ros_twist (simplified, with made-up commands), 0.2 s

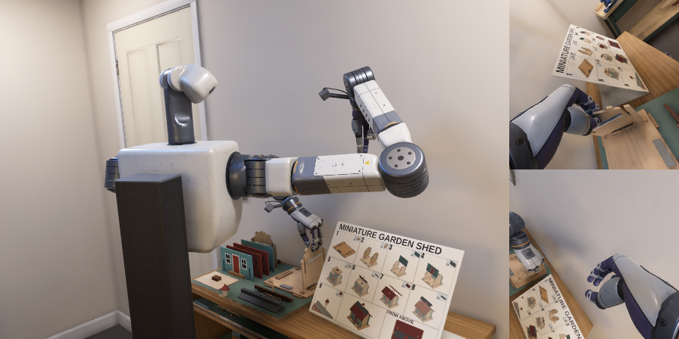R 364 -424 509, 0 0 -100, 100 0 0, 14, tips 15 32 124, 23 61 126, 6 61 125, -10 40 66, -21 39 59. L 435 -239 166, 7 -11 -99, 30 95 -9, 0, tips 15 -39 124, 23 -53 125, 5 -55 126, -10 -43 56, -22 -41 51. Base. Camera -943 -630 668, 91 39 -15, 38 -92 -7

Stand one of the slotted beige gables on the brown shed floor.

right_twist: {linear: {x: 0.000, y: 0.000, z: 0.000}, angular: {x: 0.00, y: 0.00, z: 0.00}}
right_gripper: {position: 0.014}
right_thumb: {thumb_x: 0.000, thumb_y: 0.000, thumb_z: 0.000}
right_index: {index_x: 0.000, index_y: 0.000, index_z: 0.000}
right_middle: {middle_x: 0.000, middle_y: 0.000, middle_z: 0.000}
right_ring: {ring_x: 0.000, ring_y: 0.000, ring_z: 0.000}
right_little: {little_x: 0.000, little_y: 0.000, little_z: 0.000}
left_twist: {linear: {x: -0.003, y: 0.004, z: -0.015}, angular: {x: 0.01, y: -0.06, z: -0.17}}
left_gripper: {position: 0.001}
left_thumb: {thumb_x: 0.000, thumb_y: 0.000, thumb_z: 0.000}
left_index: {index_x: 0.000, index_y: 0.000, index_z: 0.000}
left_middle: {middle_x: 0.000, middle_y: 0.000, middle_z: 0.000}
left_ring: {ring_x: 0.000, ring_y: 0.000, ring_z: 0.000}
left_little: {little_x: 0.000, little_y: 0.000, little_z: 0.000}
cmd_vel: {linear: {x: 0.000, y: 0.000}, angular: {z: 0.00}}
